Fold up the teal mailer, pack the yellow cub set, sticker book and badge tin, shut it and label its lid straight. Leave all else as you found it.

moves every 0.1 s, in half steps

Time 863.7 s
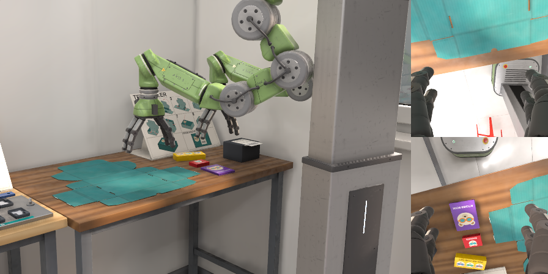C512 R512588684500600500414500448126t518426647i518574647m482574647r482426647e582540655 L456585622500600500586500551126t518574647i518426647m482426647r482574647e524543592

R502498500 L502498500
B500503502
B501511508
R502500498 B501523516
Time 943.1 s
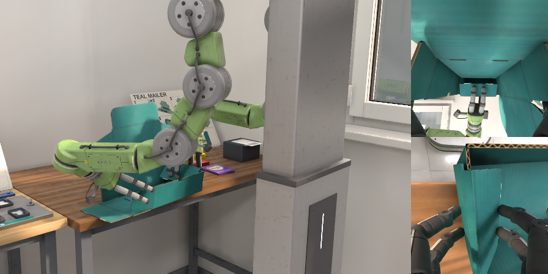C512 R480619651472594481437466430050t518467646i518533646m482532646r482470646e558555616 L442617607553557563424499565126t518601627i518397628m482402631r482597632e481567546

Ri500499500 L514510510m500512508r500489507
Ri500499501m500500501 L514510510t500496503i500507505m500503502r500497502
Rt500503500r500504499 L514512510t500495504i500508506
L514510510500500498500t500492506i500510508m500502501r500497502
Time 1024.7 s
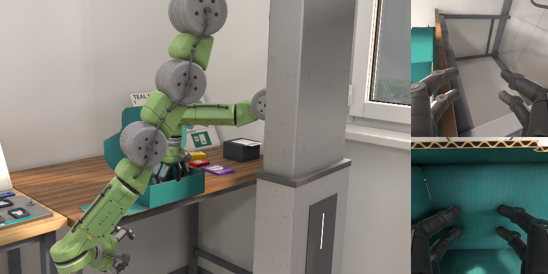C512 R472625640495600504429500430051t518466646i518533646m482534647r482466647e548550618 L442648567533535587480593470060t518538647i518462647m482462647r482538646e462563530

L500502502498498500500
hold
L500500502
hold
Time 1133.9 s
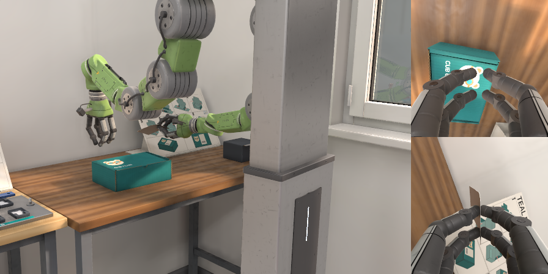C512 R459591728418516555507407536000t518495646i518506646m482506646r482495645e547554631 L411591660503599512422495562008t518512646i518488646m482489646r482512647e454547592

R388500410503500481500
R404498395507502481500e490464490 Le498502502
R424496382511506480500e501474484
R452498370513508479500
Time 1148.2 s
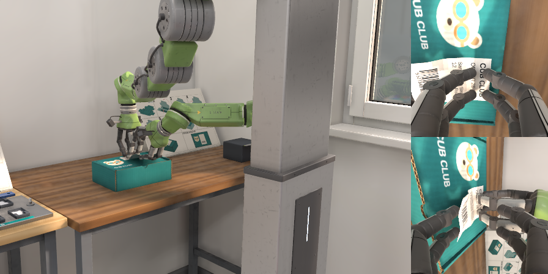C512 R445598669445557562463418543053t519465646i518534647m482534646r482461647e555551624 L432607683503600497434504575008t518511646i518488647m482488646r482512647e459535614

Rr500495500
Rr500498500 Lt500512505
R500500502500500498500i500502500r500499500 Li500501500
R502500500t500501500r500501500
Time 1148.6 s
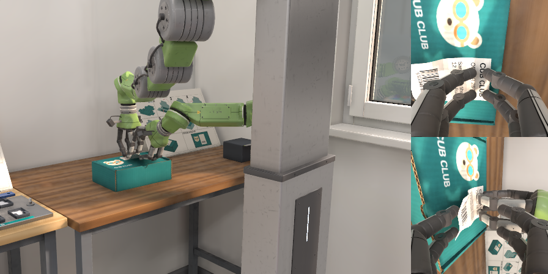C512 R445598669446557562462418543054t519464647i518534647m482534646r482459647e555551624 L432607683503600497434504575007t518511647i518488647m482488646r482513647e459535614

R504500497r500503500 Lt500513504m500500501
R505500495r500504500
R507498493r500504499
R508498490i500499500r500503499
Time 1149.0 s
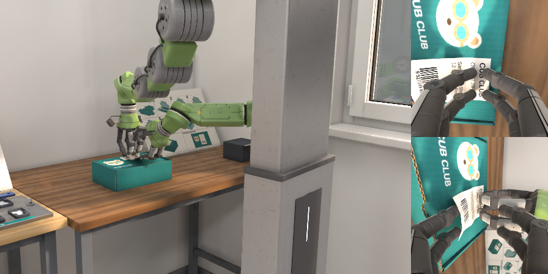C512 R446598668446557562463418543054t518465647i518535647m482535646r482463647e556551624 L432607683503600497434504575006t519511646i518489647m482488647r482512647e459535614

R510498488r500502499 Li500499500m500500499
R510498486
R511498484
L503516493
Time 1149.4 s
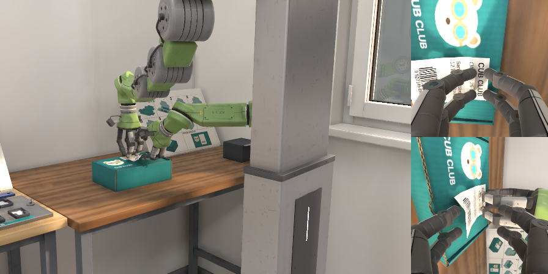C512 R448598666446557562462418543053t518465647i518535647m482535646r482464646e557551624 L432607684503600498434504575010t519514647i518488647m482488646r482514647e459535614

R503498493 Lt499510503r500506502
R500500498
Lt499508502r500504501
hold
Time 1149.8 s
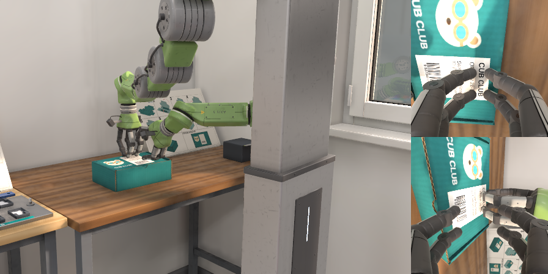C512 R448598666446557562462418543053t519465647i518535647m482535646r482464646e558550624 L432607683503600498434504575010t518514647i518488647m482488646r482514647e459535614

Lt499507502r500504501
R509494494 Lr500503502
R528482485 Lt499507502
R547472488503500504500e553496501 L505504491t500506502
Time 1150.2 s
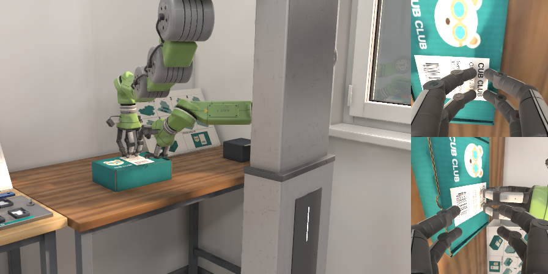C512 R452595664446557562462418543053t519465647i518535647m482535646r482464646e561549624 L432607683504600498434504575010t518514647i518488647m482488646r482514647e459535614

R557466502509500506500e569506500 L506484489500502500500r500503502
R564466519514502512500e577514497 L515474479501502504500t500503502
R566464531519502515500e579512490 L530474464503500504500t500497500r500498499
R568464539522500518500e578512482 L537494457503500504500t500494498r500496498e517530471
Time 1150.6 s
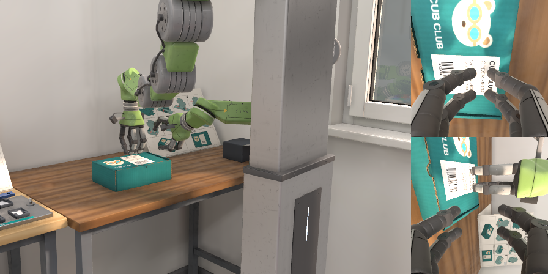C512 R465588670441546567470411534053t519465647i518535647m482535646r482464646e576551624 L436604679502600499434502575013t518517649i518488647m482488646r482515648e463541608

R568464541522500518500e544506486 L527514467505500503500t500494498e522536464
R552472531517502513500 L513526481
R525488516509500506500 L505528491
R505496505 L500518498
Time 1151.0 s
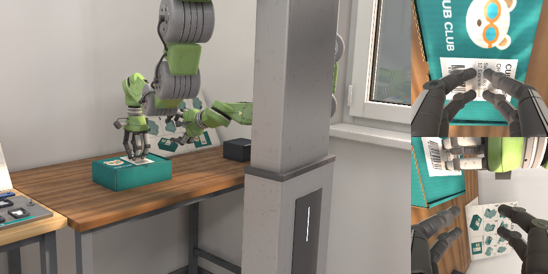C512 R474583675438535570477406526053t519465647i518535647m482535646r482464646e588550619 L439608676500600501434499575008t518512646i518488647m482488646r482512646e466547603

hold
L501498496
L503480493i500501500
Re502516502 L515470481e500494498
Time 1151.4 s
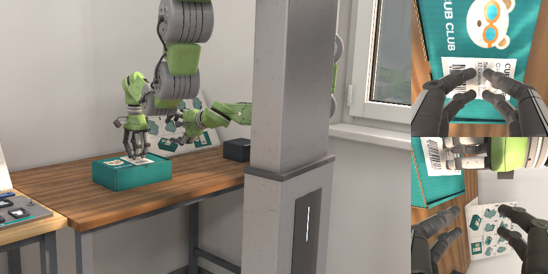C512 R473583675438534571477406526053t519465647i518535647m482535646r482464646e588550619 L439605675500600501434500575008t518512647i518488647m482488646r482512646e466546603

L535476457502500502500
L542498450
L528516464502500502500
L510524486
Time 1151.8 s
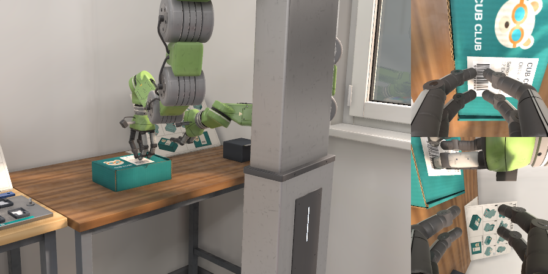C512 R474583675438534571477406526053t519465647i518535647m482535646r482464646e588552619 L446606668499600502434497575008t518512647i518488647m482488646r482512646e471551594

L501528496
L500520500
hold
hold
